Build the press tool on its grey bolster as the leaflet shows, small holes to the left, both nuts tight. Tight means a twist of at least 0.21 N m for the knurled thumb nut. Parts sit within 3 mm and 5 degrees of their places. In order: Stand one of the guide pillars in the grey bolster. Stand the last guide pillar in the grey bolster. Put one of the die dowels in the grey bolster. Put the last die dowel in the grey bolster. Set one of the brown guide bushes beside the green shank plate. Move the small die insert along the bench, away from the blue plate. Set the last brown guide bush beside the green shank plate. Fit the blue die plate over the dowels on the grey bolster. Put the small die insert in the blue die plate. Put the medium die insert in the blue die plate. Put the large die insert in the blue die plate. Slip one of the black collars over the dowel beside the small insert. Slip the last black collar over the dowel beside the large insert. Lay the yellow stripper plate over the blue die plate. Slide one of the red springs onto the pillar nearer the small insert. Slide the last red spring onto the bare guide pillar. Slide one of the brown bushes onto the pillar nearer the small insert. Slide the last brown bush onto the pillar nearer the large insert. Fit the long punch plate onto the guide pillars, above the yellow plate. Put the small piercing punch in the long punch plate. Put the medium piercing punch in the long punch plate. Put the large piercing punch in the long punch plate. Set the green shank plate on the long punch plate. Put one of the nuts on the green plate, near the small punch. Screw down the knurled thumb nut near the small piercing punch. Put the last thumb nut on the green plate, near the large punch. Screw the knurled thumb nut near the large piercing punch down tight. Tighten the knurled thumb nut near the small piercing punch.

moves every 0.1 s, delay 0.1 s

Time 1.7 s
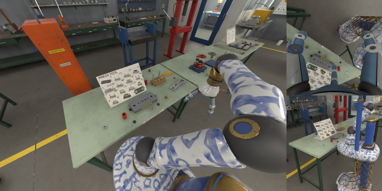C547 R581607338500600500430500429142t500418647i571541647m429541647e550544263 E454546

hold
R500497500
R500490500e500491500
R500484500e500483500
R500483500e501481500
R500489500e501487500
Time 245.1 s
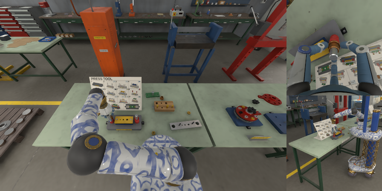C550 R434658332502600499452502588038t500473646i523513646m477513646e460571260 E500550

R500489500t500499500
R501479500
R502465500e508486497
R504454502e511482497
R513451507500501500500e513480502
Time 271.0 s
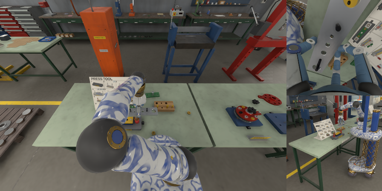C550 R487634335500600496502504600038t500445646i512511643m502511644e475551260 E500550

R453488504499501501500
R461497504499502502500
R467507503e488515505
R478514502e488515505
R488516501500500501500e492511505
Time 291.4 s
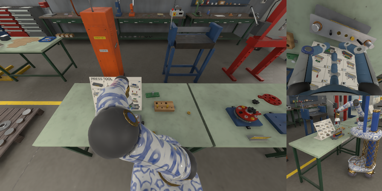C550 R470642339498600500402498520028t500478647i519511646m481511647e483544266 E500550

R549508522e508500525
R549508522e508501526
R550508522500500498500
R550508522
R549508522
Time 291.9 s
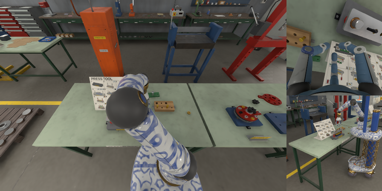C550 R497646351499600500402499520028t500478647i519511646m481511647e488544280 E500550

R549508522e510507532
R548509521e509510532
R545515520
R539521517
R525524511
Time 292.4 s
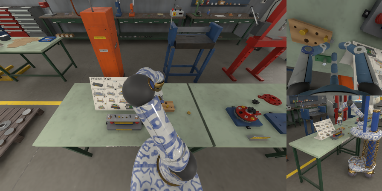C550 R522652363499600500402499520028t500478647i519511646m481511647e494548298 E500550

R510522505
R502513501
hold
R501500499500501499500
hold
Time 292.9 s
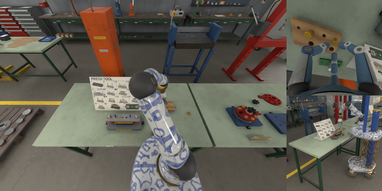C550 R529660365500600500402500520028t500478647i519511646m481511647e497553306 E500550

hold
R498504500
R496510499
R497515499e495508505
R498516500e496509507
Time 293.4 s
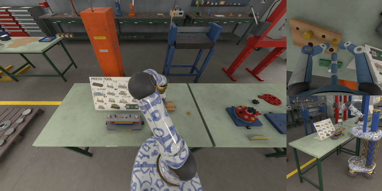C550 R528663365500600500402500521028t500478647i519511646m481511647e496554306 E500550

R499514500e498507506
R500509500e500504504
R500505499e500502502
hold
R500500500
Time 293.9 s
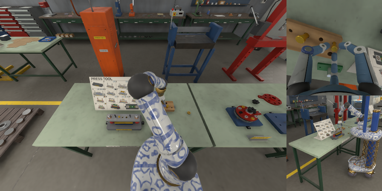C550 R528668365500600500402500521028t500478647i519511646m481511647e495557309 E500550

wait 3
Rt500505500i496498500m505497500
hold
Rt500505500i496498500m505497500
Rt500505500i496497500m505497500
Rt500505500i496497500m505497500
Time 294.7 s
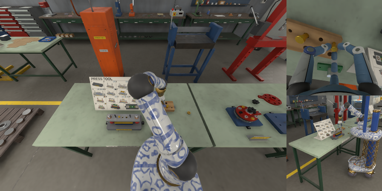C550 R528669365500600500402500521019t500483647i516509646m485509647e495557309 E500550

Rt500505500i496497500m505497500
Rt500503498i496498498m505497497
Rt500509495i489494493m512493492
Rt500515492i482490488m519489487
Rt500516491i480489487m520488486
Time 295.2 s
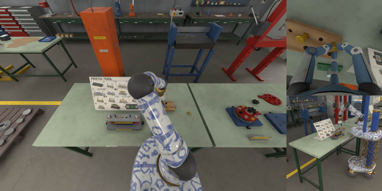C550 R527669365500600500402500521013t500486647i514508647m488507648e495557309 E500550

R500494500i481489488
R500486500
R500476499
R499468499e501486484
R491464495500499500500e498484478
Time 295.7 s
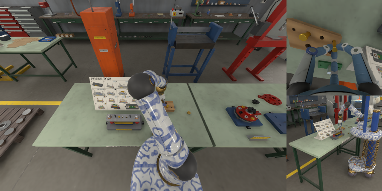C550 R528663365500600500402500521011t500487646i513507646m489507646e495554306 E500550

R478463489500498500500e495482470
R466469483500498500500e493483465
R458480479500498500500e491487465
R454487478499497500500e490491466
R452490477499497500500e490493468
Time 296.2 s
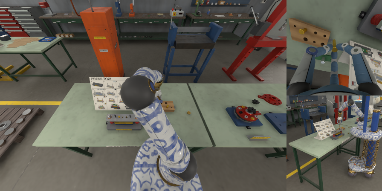C550 R515647359500600501402500518011t500487646i513507646m489507646e492545290 E500550

R452490477499497500500e491494469
R452490476500497501500e493495470
R452491476499497501500
R453491476499497500500
R453490477500497500500
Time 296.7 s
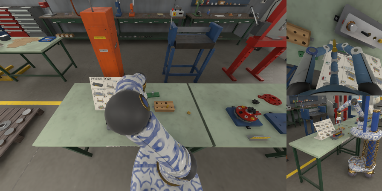C550 R489642346500600501401500513011t500487646i513507646m489507646e488542273 E500550

R452490477500497501500e493502477
R453491477499497501500e491504479
R454492478499497500500e491505482
R463499482e492505488
R478509489500499501500e492506495
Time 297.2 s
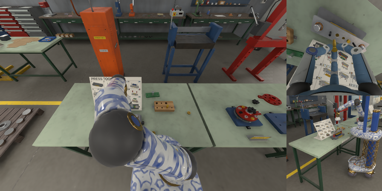C550 R464637334501600500400501507011t500487646i513507646m489507646e484543261 E500550

R490513495
hold
hold
hold
hold
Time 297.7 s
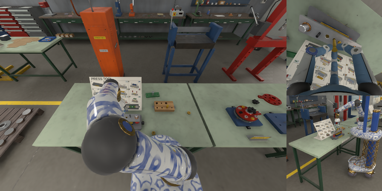C550 R458640331500600500400500506011t500487646i513507646m489507646e482545260 E500550

R500501501499500501500
R501503502499500502500
R501505502500500502500
R501508501
R500512500
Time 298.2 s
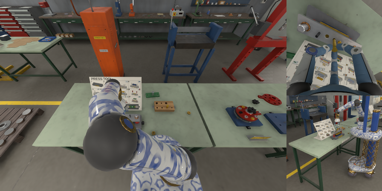C550 R458642331498600500400498507011t500487646i513507646m489507646e482545261 E500550

R500516500
R501520500
R501523500e490509505
R500519500e491508504
R500513500e494506503
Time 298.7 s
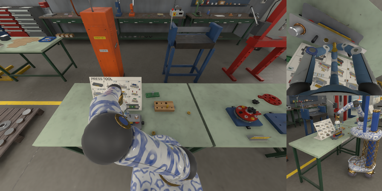C550 R458651332498600500400498506011t500487646i513507646m489507646e478548263 E500550

hold
R500501500
hold
hold
Rt500507496i489495494m510494494
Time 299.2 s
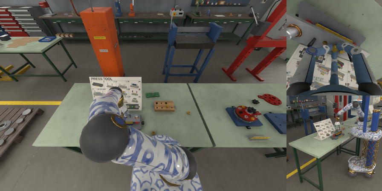C550 R458655332498600500400498506011t500487646i513507646m489507646e477550264 E500550

Rt500501500i499500500m501500500
Rt500499500i501500500m499500500
Rt500499500i501501500m499501500
Rt500498499i502501499m499501499
Rt500498499m498501499
Rt500492500i507504500m492504500
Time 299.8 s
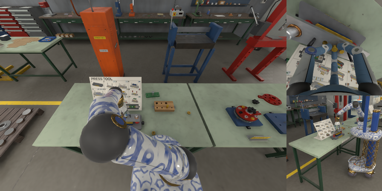C550 R458655332498600500400498506016t500485646i515509646m487508647e477550264 E500550

Ri505503501
hold
Rm498501500
R500499500
hold
hold
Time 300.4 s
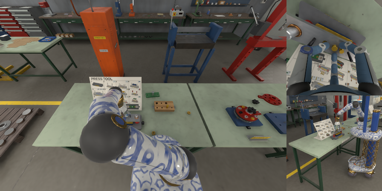C550 R458654332498600500400498506031t500477646i520512647m480512647e477549264 E500550

R500499500
R500494500
R500485500
R506475502500501500500
R517466506500503500500e516486496
R530471511500506500500e517487500
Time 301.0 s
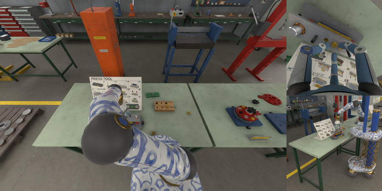C550 R459648332498600500400498507031t500477646i520512647m480512647e480547263 E500550

R542487515499509499500e513491508
R550500518499511499500e509495515
R553505519500511499500e507497518
R553506519500511499500e506499520
R552506519500512499500e505501523
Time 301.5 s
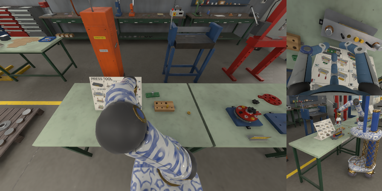C550 R478642339498600500402498521031t500477646i520512647m480512647e487542267 E500550

R552507519500512499500e505502525
R552507519500511499500e505503527
R552507519500511499500e506505529
R552506519500511499500e507506530
R553506519501511499500e508508532
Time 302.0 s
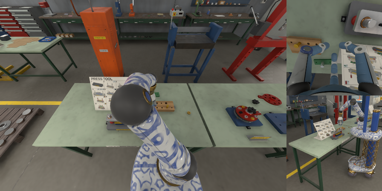C550 R508646350498600499409499542031t500477646i520512647m480512647e490543282 E500550

R553506519501512499500e509509533
R552506519500512499500e512511534
R552507519500511499500e515512535
R549510518501510499500e515515535
R545517516501510499500
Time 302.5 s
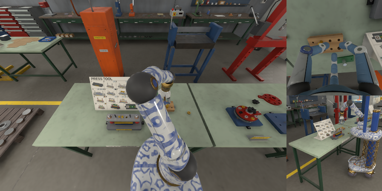C550 R536649360499600499420499560031t500477646i520512647m480512647e497548300 E500550

R534522512501508499500
R518524507
R506519502501501499500
hold
hold
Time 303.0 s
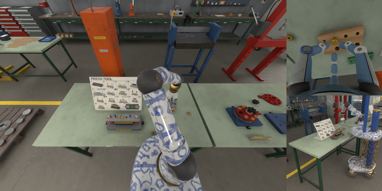C550 R551660365500600500427500569031t500477646i520512647m480512647e503556314 E500550

hold
R500500500
R500501500
R499505500
R497510500
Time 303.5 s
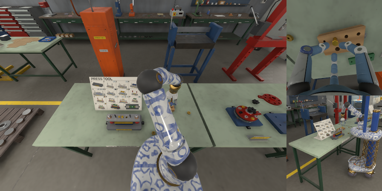C550 R551660365500600500427500569031t500477646i520512647m480512647e503556314 E500550

R497515500
R498517500e498510508
R500514500
R500509500500500500500
R500504500
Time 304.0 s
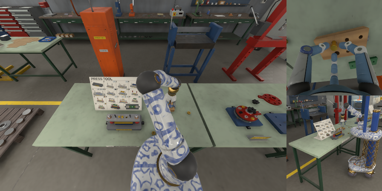C550 R550668365500600500427500569031t500477646i520512647m480512647e502560317 E500550

hold
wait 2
Rt500505500i495497500m505497500
Rt500511500i490494500m509494500
Rt500511500i490494500m510494500
Rt500502499i496498498m504498498
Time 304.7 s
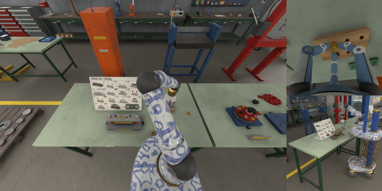C550 R550669365500600500427500569022t500481647i517510647m483510647e502560317 E500550

Rt500506496i491495494m509495494
R500501500t500512493i483490489m516491489
Rt500515492i481489487m519489488
Ri481489488m518490489
R500494500
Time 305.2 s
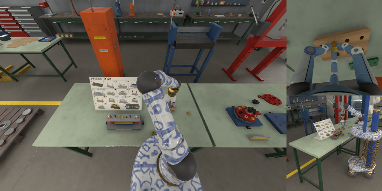C550 R550669365500600500427500569014t500485646i513508646m487507645e502560317 E500550

R500485500i482489489
R499475499
R499467499
R493462497e494484480
R482458493e488483473
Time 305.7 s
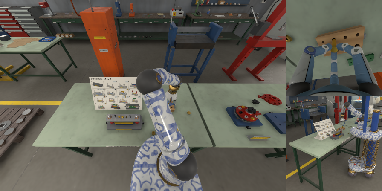C550 R549659365500600501427500569014t500485646i513508646m487507645e502555313 E500550

R469462488499501500500
R459471484
R454480481499501500500
R451484480e482490461
R450485480499501500500e482494461
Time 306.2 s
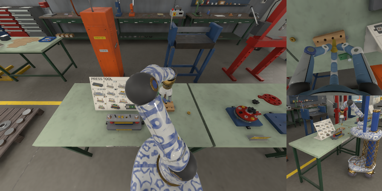C550 R533642358500600501428500570014t500485646i513508646m487507645e495546294 E500550

R450485480e484495462
R451485480500501501500e487496463
R451485480500501501500e488498465
R450485480i483488489e489500466
R451485480499501500500e491501469
